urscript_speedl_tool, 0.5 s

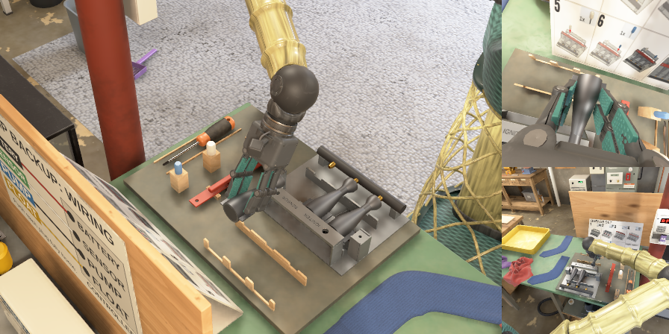R 4 974 865, -36 87 -33, -68 0 74, 41. Camera 1108, 1 72 70, 100 -1 0

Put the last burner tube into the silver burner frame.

speedl(in_tool([-0.186, -0.003, -0.100, 0.00, 0.00, 0.00]), a=5)
rq_move(191)
